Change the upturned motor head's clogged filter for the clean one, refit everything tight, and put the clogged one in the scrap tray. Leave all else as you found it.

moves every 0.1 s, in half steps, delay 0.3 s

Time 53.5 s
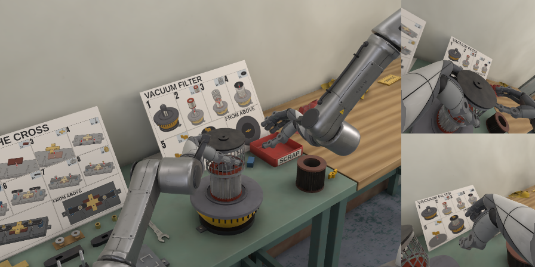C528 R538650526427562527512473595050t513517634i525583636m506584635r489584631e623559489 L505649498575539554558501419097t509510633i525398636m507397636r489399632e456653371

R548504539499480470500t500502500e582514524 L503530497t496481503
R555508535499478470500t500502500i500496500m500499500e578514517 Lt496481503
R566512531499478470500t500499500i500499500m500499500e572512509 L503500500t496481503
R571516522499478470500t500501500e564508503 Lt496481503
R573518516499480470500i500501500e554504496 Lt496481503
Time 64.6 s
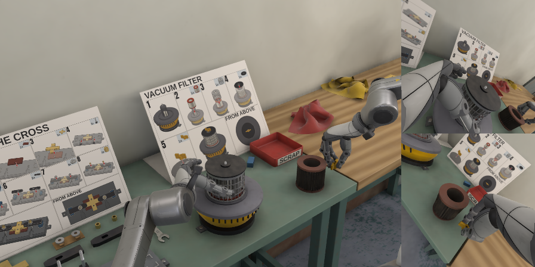C528 R590682540500600500418499557007t516535635i526557636m506559635r488554631e688597507 L496662492574540554558501419104t508521627i525376628m507376628r489375624e457661360

R421446460500486500500t499521493e440474517 L427464444
R412460455499484502500t499521493e428474519 L428462445
R410466451499484502500t499521493 L431460445
R412470452499484502500t499521493 L438464449
R409468452500486503500t499521493 L446468455
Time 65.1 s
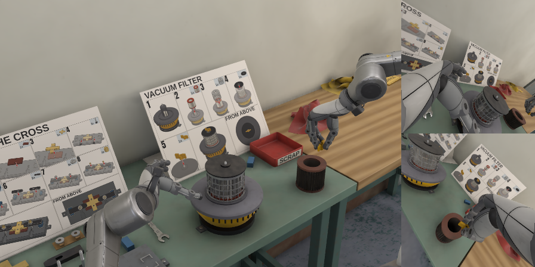C528 R572664531499600500412499548007t516535635i526557636m506559635r488554631e677589508 L476652477574541554559501419104t508521627i525376628m507376628r489375624e458659346

R410470454500486503500t499521493e416484511 L460476467
R410470454500484503500t499521493e415484506 L472482478
R410470454500484503500t499521493e414490504 L485490487
R412470452499486502500t499521493e415496503
R412470452497486503500t499521493e415498500
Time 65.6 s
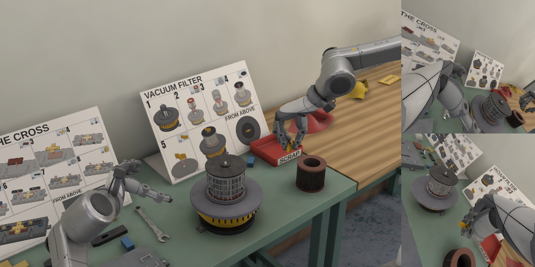C528 R547656519499600500406499535007t516535635i526557636m506559635r488554631e655584511 L462645467574540554559501419104t508521627i525376628m507376628r489375624e458657340

R412470452499484504500t498521493
R412470455500484503500t498521493
R415470455500486503500t498521493
R421478457500486503500t498521493
R434492463500488503500t498521493e431514490
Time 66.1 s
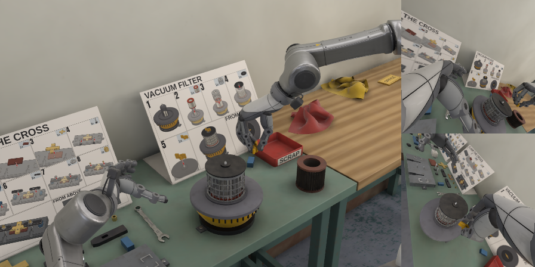C528 R521648506498600498402499521007t516535635i526557636m506559635r488554631e632583511 L461645466574540554558501419104t508521627i525376628m507376628r489375624e458657340

R460510479500492503500t498521493e453514493
R485522490t498521493
R500518497t498521493
Rt498521493
R504500501t498521493
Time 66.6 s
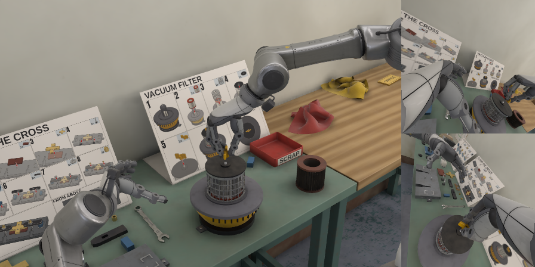C528 R506648498498600498401498512007t516535635i526557636m506559635r488554631e618585508 L461645466574540554558501419104t508521627i525376628m507376628r489375624e458657340

Rt498521493
Rt498521493
Rt498521493
Rt498521493
Rt498521493
Rt498521493
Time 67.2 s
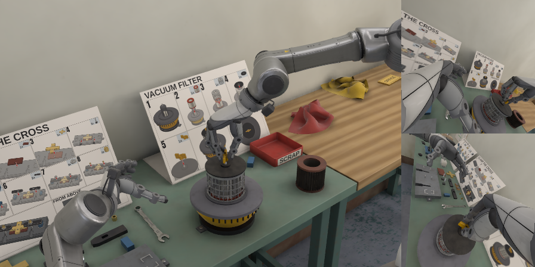C528 R506649498497600498401498512007t516535635i526557636m506559635r488554631e618586509 L461645466574540554558501419104t508521627i525376628m507376628r489375624e458657340

Rt498521493
Rt498521493
R506498500t498521493 L504496501
Rt497521493
Rt497521493
Rt497521493
Rt497521493
R503500500t497521493
R503504500t497521493
R503508500499500502500t497521493
R503510500t497521493
R503508500t497521493
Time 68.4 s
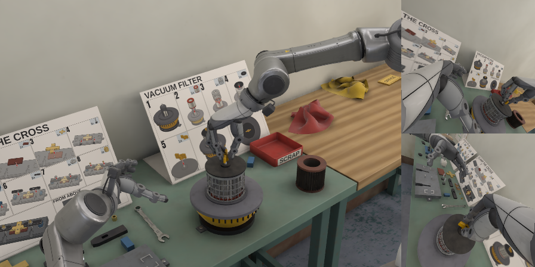C528 R506649498497600498401498512007t516535635i526557636m506559635r488554631e618586509 L461645466574540554558501419104t508521627i525376628m507376628r489375624e458657340

Rt497521493
Rt497521493m501497499
Rt497521493
Rt497521493
Rt497521493
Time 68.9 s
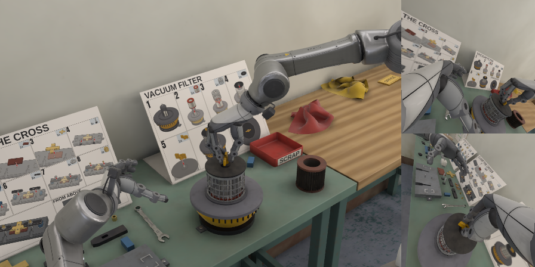C528 R506651498497600497401497512008t516535635i525558636m507560636r488554631e618587509 L461645466574540554558501419104t508521627i525376628m507376628r489375624e458657340

Rt497521493
Rt498512496i498493497m500498499r500498499
Rt500501500i500499500m500499500r500499500
Rt500499500i500501500m500501500r500501500
hold
Rt500500499i500501500m500502500r500501500
Rt500499500i500501500r500502500
Rt499496500i500505500m500505500r500505500
Rt499494500i499512500m500508500r500510499
Rt499493500i499515500m500510500r500514500
Rt499492500i499512499m499510500r500516500
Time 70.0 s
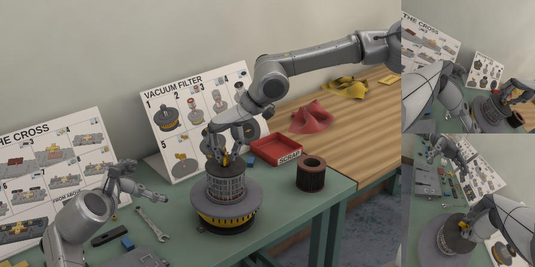C528 R506652498497600497401497512014t515532635i526560637m507563636r488558631e618587509 L461645466574540554558501419104t508521627i525376628m507376628r489375624e458657340

Rt499491500i500510499m499510500r500514501
Rt499493499i500507499m500508499r500510500
Rt500497500m500505500
Rt500501500m500502500
hold
